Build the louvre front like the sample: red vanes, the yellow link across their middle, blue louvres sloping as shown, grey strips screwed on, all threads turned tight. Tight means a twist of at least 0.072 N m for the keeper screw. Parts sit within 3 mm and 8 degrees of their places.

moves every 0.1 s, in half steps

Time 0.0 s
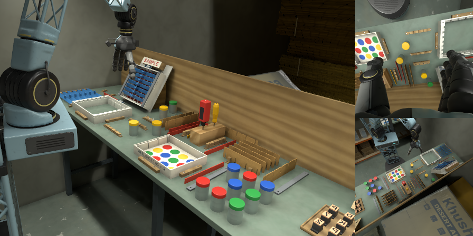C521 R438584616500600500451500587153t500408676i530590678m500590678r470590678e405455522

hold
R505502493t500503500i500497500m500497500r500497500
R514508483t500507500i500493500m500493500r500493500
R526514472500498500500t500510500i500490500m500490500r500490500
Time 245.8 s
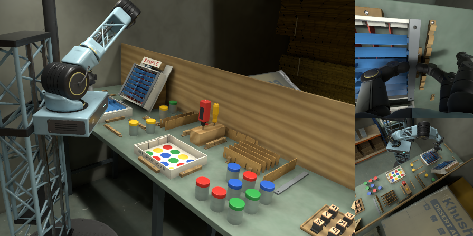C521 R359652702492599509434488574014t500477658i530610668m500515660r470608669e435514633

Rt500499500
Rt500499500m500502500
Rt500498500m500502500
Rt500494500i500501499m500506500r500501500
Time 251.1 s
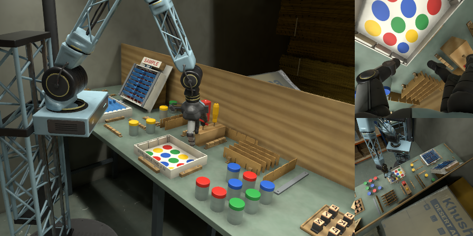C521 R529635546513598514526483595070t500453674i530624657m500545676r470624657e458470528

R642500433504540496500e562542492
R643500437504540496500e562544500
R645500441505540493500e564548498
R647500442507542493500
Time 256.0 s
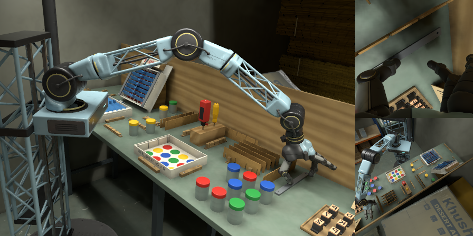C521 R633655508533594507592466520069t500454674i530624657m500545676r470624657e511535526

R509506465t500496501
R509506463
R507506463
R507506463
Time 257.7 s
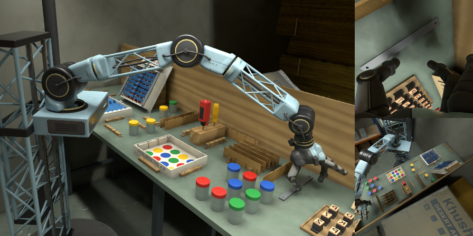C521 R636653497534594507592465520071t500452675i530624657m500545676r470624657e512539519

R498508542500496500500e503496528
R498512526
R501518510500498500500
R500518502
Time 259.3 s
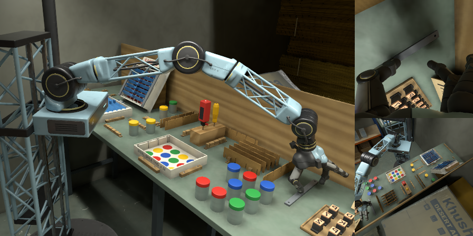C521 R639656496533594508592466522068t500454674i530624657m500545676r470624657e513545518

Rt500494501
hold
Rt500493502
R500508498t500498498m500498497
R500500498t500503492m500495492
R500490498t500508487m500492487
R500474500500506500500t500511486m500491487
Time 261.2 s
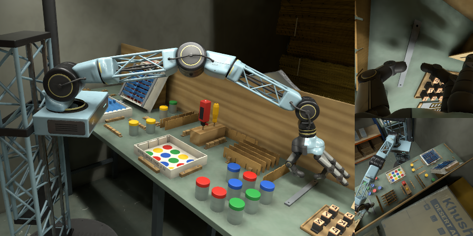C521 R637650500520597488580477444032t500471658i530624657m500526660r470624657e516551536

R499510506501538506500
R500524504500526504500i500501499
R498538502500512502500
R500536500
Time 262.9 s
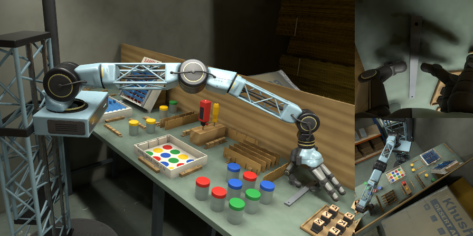C521 R637664501514598485567479429031t500472658i530625657m500526660r470624657e518566535

hold
hold
Rt500501500m500498500
Rt500504500m500495500
Rm500495500
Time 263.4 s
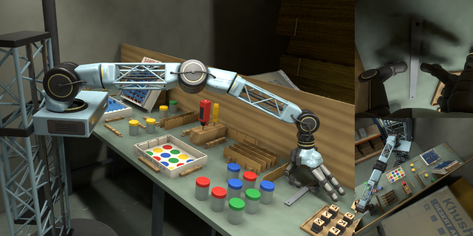C521 R637665502514598485567480429028t500473657i530625657m500524660r470624657e518566535

Rm500495500
Rt500504500m500495500
Rm500495500
Rt500504500m500495500
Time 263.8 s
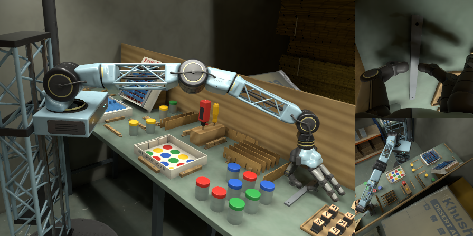C521 R637665502514598485567480429019t500477658i530625657m500518660r470624657e518566535

Rt500504500m500495500
Rt500504500m500495500
Rt500499500m500499499
Rt500503498i500496503m500492495r500497503
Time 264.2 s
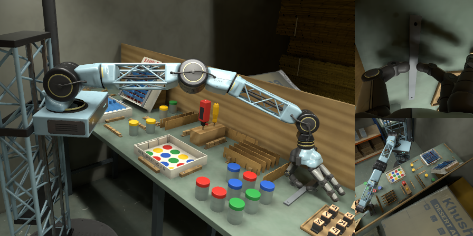C521 R637665502514598485567479429014t500479658i530625657m500516661r470624657e518566535

Rt500507496i500493506m500485491r500493506
Rt500511494i500493506m500481488r500493506
Ri500492506r500492506
Rt500512494i500492506m500480488r500492506
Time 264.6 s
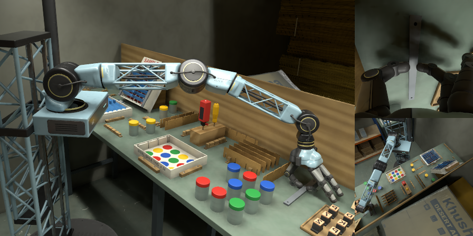C521 R637665501514598485567479429014t500479657i530617663m500516660r470617663e518566535

Ri500492506r500492506
Ri500492505r500492505
R500500498i500492505r500492505
R500494498i500492505r500492505
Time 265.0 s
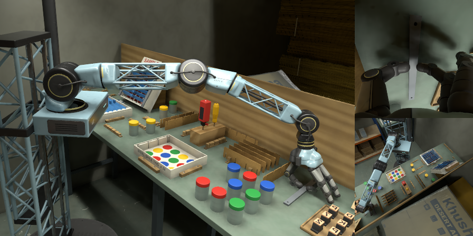C521 R637665501514598485567479429014t500479658i530607670m500516660r470607670e518566535

R500486498i500492505r500492505
R502472500i500492504
R500458500
R500434500e495462509
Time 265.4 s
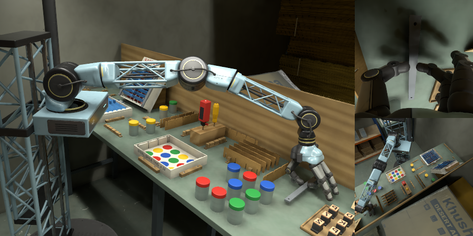C521 R637660501514598485567479429014t500479658i530598675m500515660r470600675e518562535

R496414502i500497501e491448515
R477406508e483418536
R457408512e473394551
R441424515e465390555
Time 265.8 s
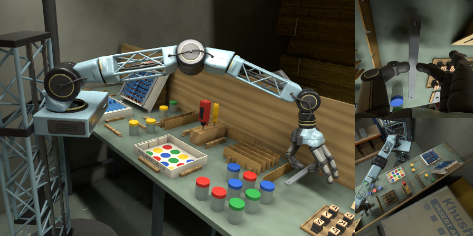C521 R632641502515598485567479429014t500479658i530595676m500515660r470600675e514545542

R427458517e461398556
R417488520500500502500e459410554
R412498522e456420550
R402498525e452420547
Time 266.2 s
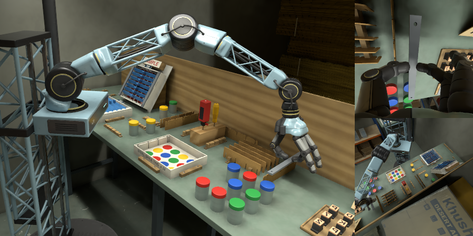C521 R616635506515598485567479429014t500479658i530595676m500515660r470600675e505524554

R390500528e446416545
R380500531e440416544
R369500536500500504500e432416542
R357500541e425416539
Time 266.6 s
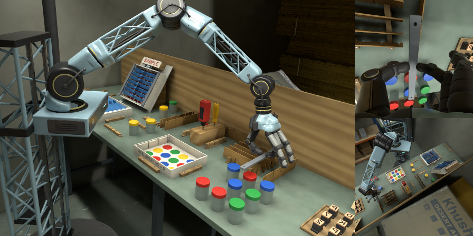C521 R590636513515598485567479429014t500479658i530595676m500515660r470600675e491506563

R354498550e419418538
R352500556e415426538
R353500562500502504500e415432536
R355500565e413438534
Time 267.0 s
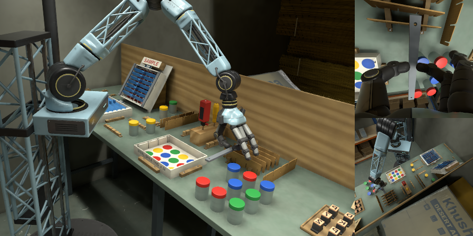C521 R559635524514598485567479428014t500479658i530595676m500515660r470600675e473488570

R357498565e413442532
R358500569e410448530
R367500578e413450514
R375500588e419452495
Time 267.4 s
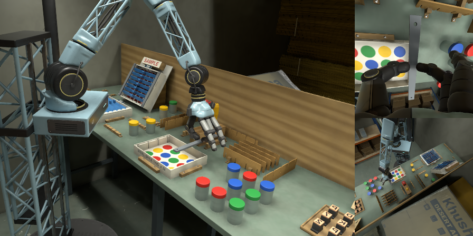C521 R529635539514598485566480428014t500479658i530595676m500515660r470600675e454476575

R387500599502502504500e423456489
R392500610e427464493
R394500614e434470498
R396498612e440474499
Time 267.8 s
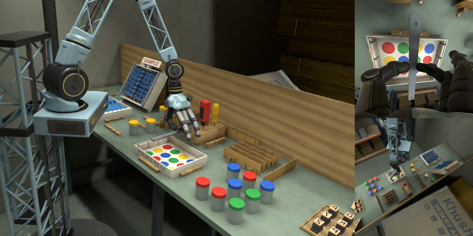C521 R505635561513598486566481427014t500479658i530595676m500515660r470600675e437468574

R400500612e446480499
R402500613e455486496
R406500613e466488497
R412498610e476492500
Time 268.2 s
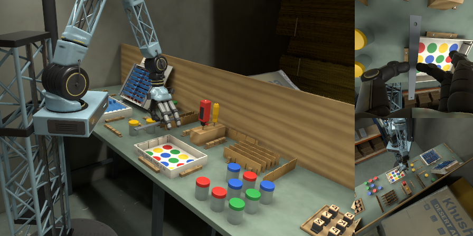C521 R483635585513598486566481427014t500479658i530595676m500515660r470600675e426464575

R412500610e473498513
R410500615
R406500617502502502500
R402498619
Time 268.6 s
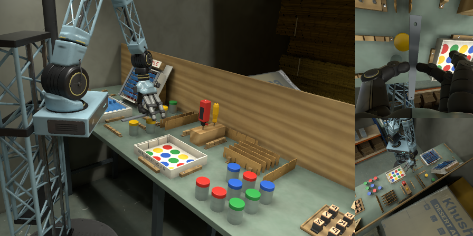C521 R464635608513598486566481427014t500479658i530595676m500515660r470600675e418464580

R398500620
R393500620502500504500
R388500617
R388500615
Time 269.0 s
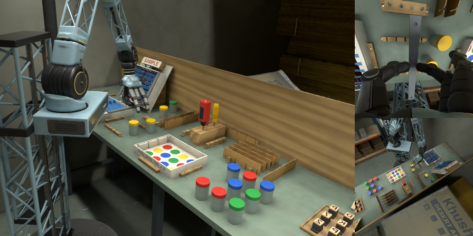C521 R441635633512598486565482426014t500479658i530595676m500515660r470600675e408467590

R388500613
R388500611502500502500
R398506598
R422524573
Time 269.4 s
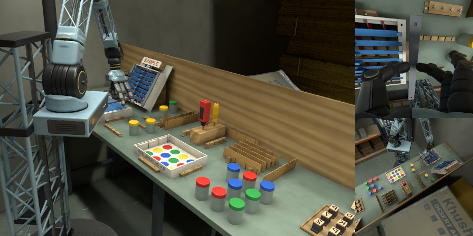C521 R418636655512598487565482426014t500479658i530595676m500515660r470600675e397472600

R452540549502500502500
R480544522
R496532504
R502516498
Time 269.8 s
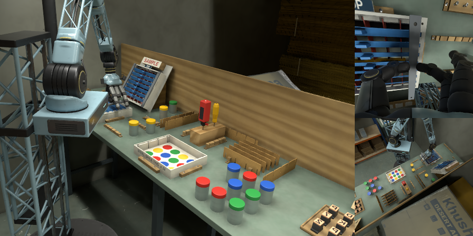C521 R412644662511598487565483426014t500479658i530595676m500515660r470600675e394478609

hold
hold
hold
hold
R511506491
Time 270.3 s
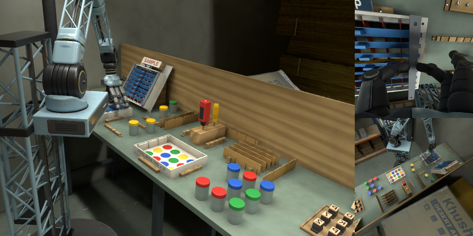C521 R412644662511599488565483426014t500479658i530595676m500515660r470600675e395478609

R521514484502500502500
R524520482
R521520484502502502500
R511518489
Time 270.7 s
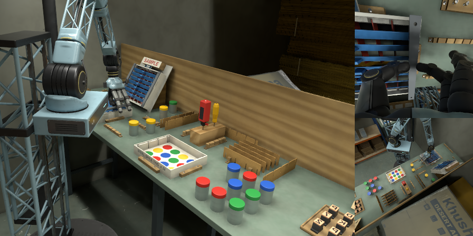C521 R416648659510599489565485426014t500479658i530595676m500515660r470600675e398479610

R503516494
R500514498
R500512500
R500508500
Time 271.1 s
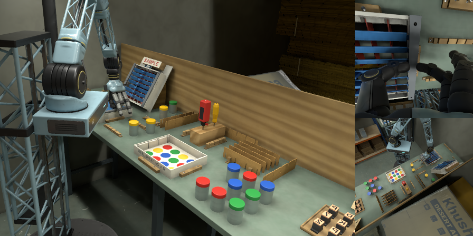C521 R417651658510599489565485425014t500479658i530595676m500515660r470600675e398481612

R500502500
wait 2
Rt500506497m500490495
Rt500500501m500499500
Rt500499500m500501500
Rt500499500
Rt500498500m500502500
Rt500498500m500502500
Rt500495500i500502499m500506500r500502499
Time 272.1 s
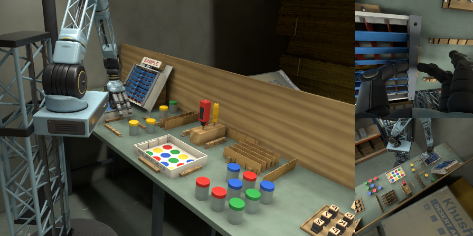C521 R417652658510599489565485425018t500477658i530595676m500517660r470600675e398481613

Rt500494500i500515492m500508500r500513492
Rt500497500i500517491r500519488
Ri500516490r500518488
Ri500515489m500501500r500511491
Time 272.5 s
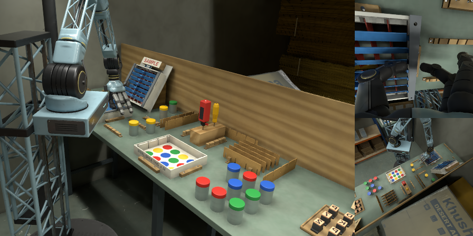C521 R417652658510599489565485425029t500473658i530612666m500525660r470618663e398481613

Ri500513490r500507493
Ri500509493
Ri500505496r500507494
hold
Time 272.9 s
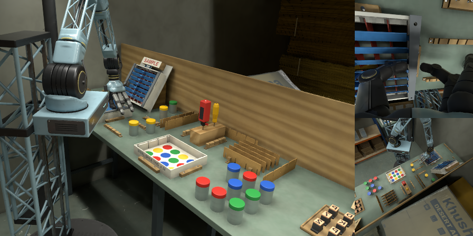C521 R417652658510599489565485425029t500473658i530623658m500525660r470620661e398481613

hold
R500492500
R500482500r500502498
R500474498
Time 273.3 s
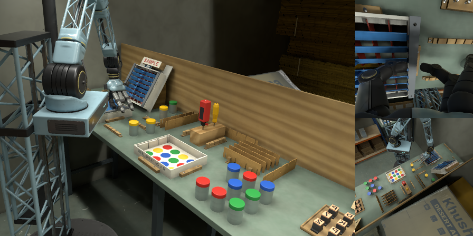C521 R417649658510599489565485425029t500473658i530624657m500525660r470623658e398480611

R500472498
R500474500r500503497e508486481
R500478500r500503497
R500488500
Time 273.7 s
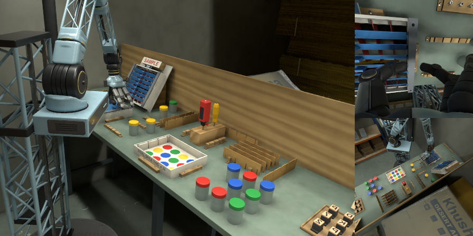C521 R417644658510599489565485425029t500473658i530624657m500525660r470622659e399477607

hold
hold
hold
R502484498t500502500m500498500r500503497
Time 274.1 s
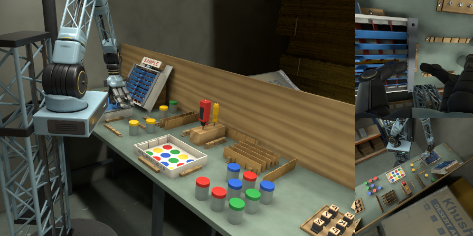C521 R417644658510599489565485425029t500473658i530624657m500525660r470622659e399476607

R504470500500496500500t500505500m500495500
R514466501498482500500m500495500
R526476504498466500500t500504500m500496500r500503497
R539488505496454500500t500500499m500498499
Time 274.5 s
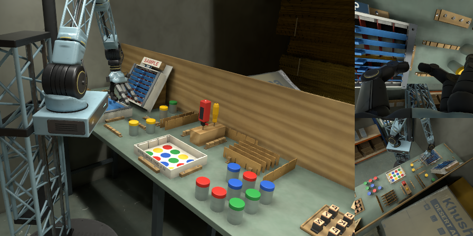C521 R421638659512599490577485438019t500477658i530624657m500520660r470621660e401474603

R545494506496446500500t500503498i500497503m500493496r500501499
R547498506496442500500t500501500i500501500m500499500r500504497
R547500506496440500500t500501499i500499500m500497499r500503497
R549500506496440498500t500504498i500497502m500493497r500499500
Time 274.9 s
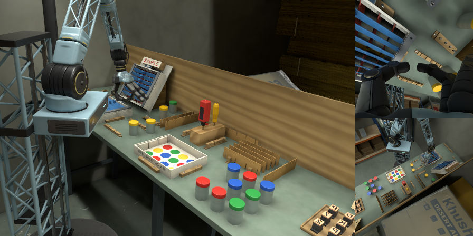C521 R431638660515599492596483477014t500479657i530622660m500516659r470623659e408474602

R549500506496442498500t500501501i500502498m500502501r500502498
R549500506496442500500i500505496
R547498506496442502500i500508493
R549498504496442502500i500504496
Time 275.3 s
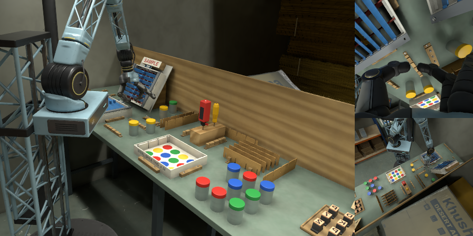C521 R441638661517598496597484520015t500480658i530624657m500518660r470624657e416474600

R549500506494442503500
R549500506494442503500
R549500506494442505500
R549498504494442505500
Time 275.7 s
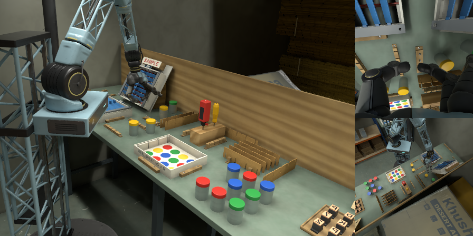C521 R451638663515599499579489560016t500479658i530625657m500518660r470624657e427475597

R549502506494442505500
R547520506496444504500
R541542504496450502500e565532508
R524562504498470502500e549540528
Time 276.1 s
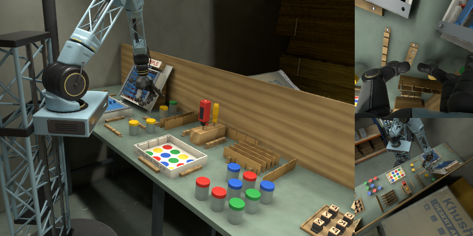C521 R460644664513599501551493586016t500479658i530625657m500518660r470624657e440480596

R510572501e526542542
R500560500500498500500
R500540498
R500520502
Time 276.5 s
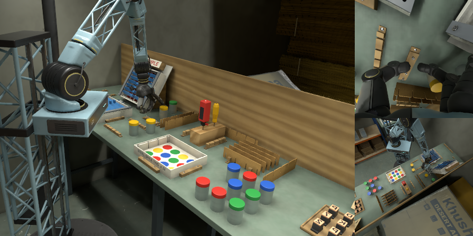C521 R460654663513599504548491587016t500479658i530627654m500518660r470624657e443486603

R502512504i500498502
Ri500497503
Ri500497503
Ri500496504
hold
